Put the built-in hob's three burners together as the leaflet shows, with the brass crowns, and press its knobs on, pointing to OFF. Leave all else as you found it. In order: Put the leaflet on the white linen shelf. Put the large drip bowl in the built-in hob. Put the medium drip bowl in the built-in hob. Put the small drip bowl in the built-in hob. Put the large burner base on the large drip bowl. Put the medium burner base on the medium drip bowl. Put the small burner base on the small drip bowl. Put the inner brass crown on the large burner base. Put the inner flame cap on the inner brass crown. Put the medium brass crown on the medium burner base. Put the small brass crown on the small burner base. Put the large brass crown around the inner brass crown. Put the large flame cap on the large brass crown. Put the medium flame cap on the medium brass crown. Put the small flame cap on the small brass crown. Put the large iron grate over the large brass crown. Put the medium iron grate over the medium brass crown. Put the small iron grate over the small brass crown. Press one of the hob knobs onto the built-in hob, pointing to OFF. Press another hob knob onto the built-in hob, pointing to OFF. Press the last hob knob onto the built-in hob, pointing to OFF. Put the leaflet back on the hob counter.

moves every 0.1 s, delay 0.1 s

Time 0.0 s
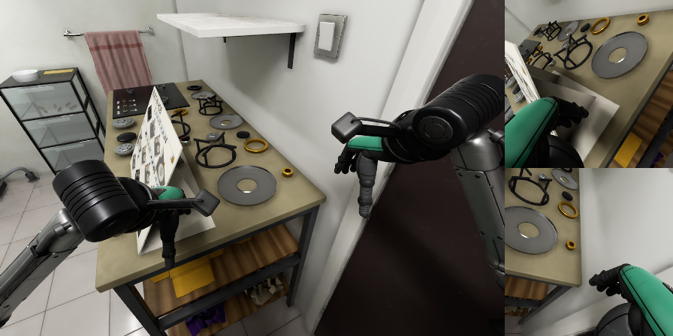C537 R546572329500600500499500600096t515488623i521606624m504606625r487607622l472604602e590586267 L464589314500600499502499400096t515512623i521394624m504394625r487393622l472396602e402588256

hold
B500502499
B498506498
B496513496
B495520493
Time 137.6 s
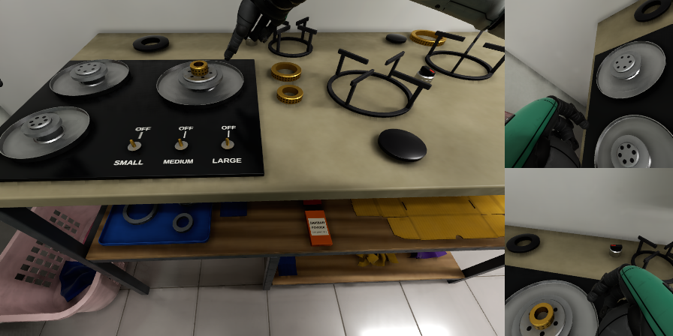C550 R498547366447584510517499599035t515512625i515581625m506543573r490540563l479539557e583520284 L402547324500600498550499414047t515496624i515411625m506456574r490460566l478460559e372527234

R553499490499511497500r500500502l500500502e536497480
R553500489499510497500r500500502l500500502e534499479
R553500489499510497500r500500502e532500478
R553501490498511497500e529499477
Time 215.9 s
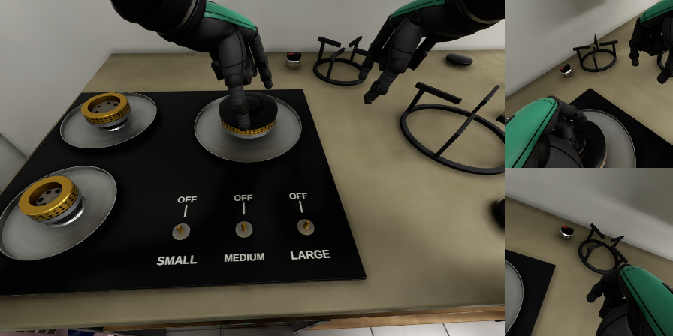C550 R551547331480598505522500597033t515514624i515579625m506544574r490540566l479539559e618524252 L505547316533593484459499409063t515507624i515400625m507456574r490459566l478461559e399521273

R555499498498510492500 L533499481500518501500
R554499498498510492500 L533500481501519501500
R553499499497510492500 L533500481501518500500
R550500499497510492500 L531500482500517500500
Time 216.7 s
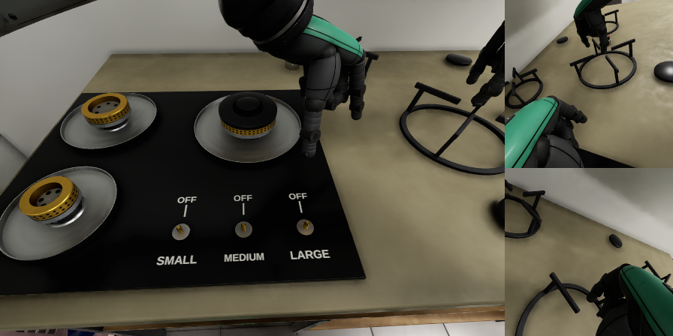C550 R589547330499600501545500589033t515514624i515579625m506544574r490540566l479539559e624526240 L526547303522594473425499434063t515507624i515400626m507456574r490459566l478461559e416523283

hold
hold
hold
B499495500
B496487500
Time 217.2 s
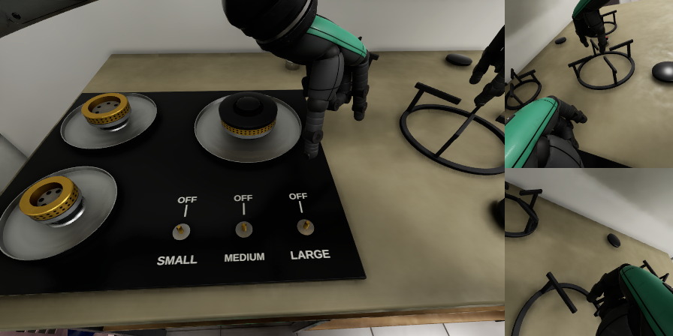C550 R589547330500600501545499589033t515514624i515579625m506544574r490540566l479539559e624526240 L526547303522594473425499434063t515507624i515400626m507456574r490459566l478461559e416523283

B493478500
B491470500
B489463500
B487457500
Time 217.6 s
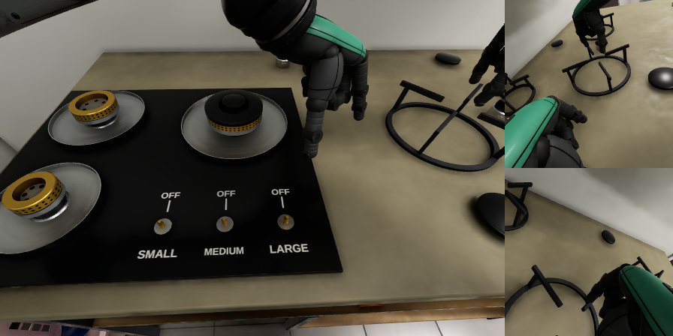C550 R589546330500600501545499589033t515514624i515579625m506544574r490540566l479539559e626526239 L526547303522594473425499434063t515507624i515400626m507456574r490459566l478461559e418523282

B485452500
B485449500
B484448500
B484449500
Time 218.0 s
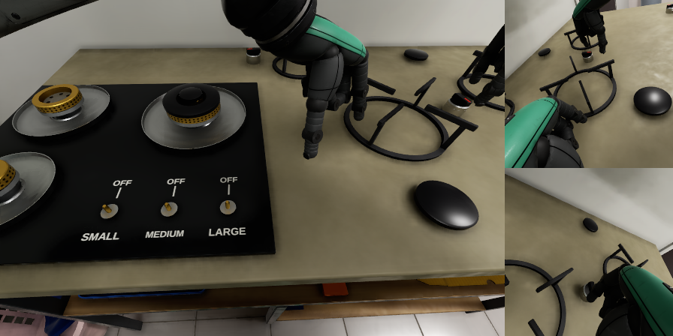C550 R589547330500600501545499589033t515514624i515579625m506544574r490540566l479539559e626526239 L526547303522594473425499434063t515507624i515400626m507456574r490459566l478461559e419523282

B485451500
B487454500
B488459500
B489466500
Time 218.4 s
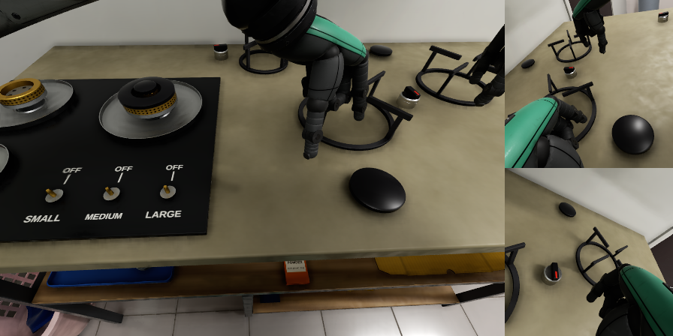C550 R589547330499600501545499589033t515514624i515579625m506544574r490540566l479539559e623526240 L526547303522594473425499434063t515507624i515400626m507456574r490459566l478461559e415523283

B491473499
B494481500
B497491500
hold
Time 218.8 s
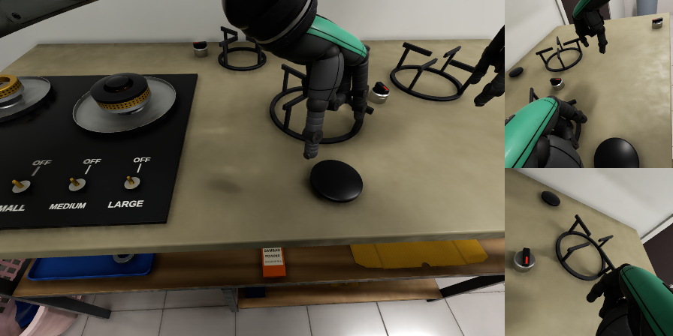C550 R589547330499600501545499589033t515514624i515579625m506544574r490540566l479539559e623526240 L526547303522594473425499434063t515507624i515400626m507456574r490459566l478461559e415523283

hold
hold
hold
L502501499
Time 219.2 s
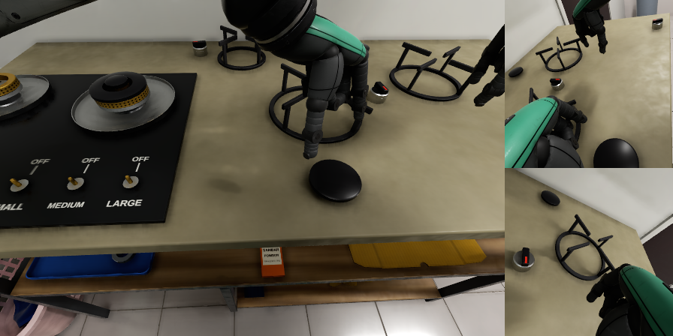C550 R589547330500600501545499589033t515514624i515579625m506544574r490540566l479539559e624526240 L526547303522594473425499434063t515507624i515400626m507456574r490459566l478461559e416523283

L503507498
L505515496
L508525494
L510532493501500500500
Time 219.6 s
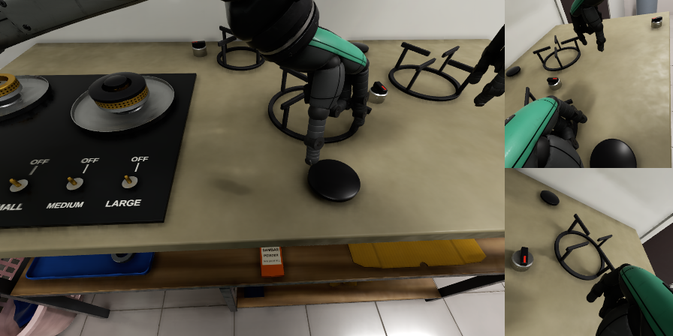C550 R589547330500600501545499589033t515514624i515579625m506544574r490540566l479539559e624526240 L528552302522594473425499434063t515507624i515400626m507456574r490459566l478461559e417525283

L508534494
L505531496t500498500e501510501
L502526498t500495500i500503500
L500519500
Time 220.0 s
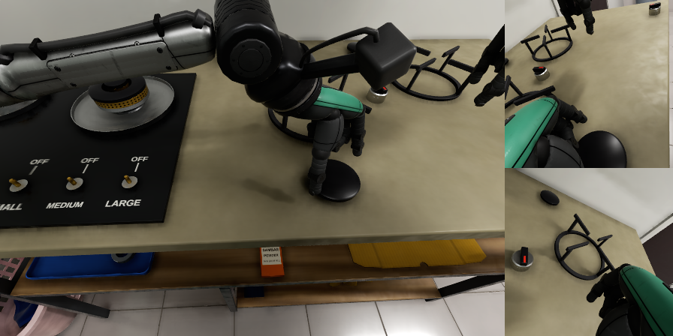C550 R589546330500600501545499589033t515514624i515579625m506544574r490540566l479539559e624526240 L531565300522594474425499434062t515505625i515400626m507456574r490459566l478461559e417530284

L500510500t500496500i500503500
Lt500495500i500503500
Lt499494500i500504500
hold
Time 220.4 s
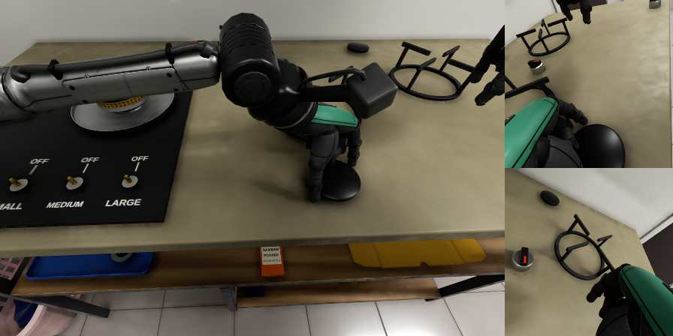C550 R589546330500600501545499589033t515514624i515579625m506544574r490540566l479539559e624526240 L531568300522594474425499434059t515504624i515403625m507456574r490459566l478461559e417531284

Lt499492500i500505500
Li500506500
Li500506500
Lt499492501i500507501
Li500507501
Li500507501
Lt499497500i500506500
hold
Li500505500
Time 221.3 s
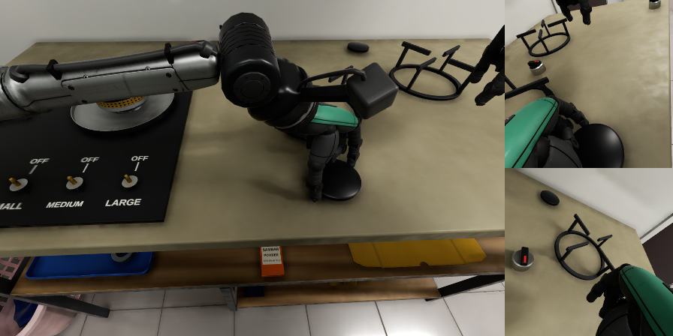C550 R589546330500600501545499589033t515514624i515579625m506544574r490540566l479539559e624526240 L531568300522594474425500434053t516501624i515411625m507456574r490459566l478461559e417531284

Li500506500
Li500507500
hold
Lt499492501i500506501
Lt499483501i500514500m500500498r500500498l501500498
Lt500474500i501523499m500500497r500500497
L500502500t500473499i501524498m500500497l501500497
L500499500m500500497r500500497
L500495500m500500497r500500497l501500498
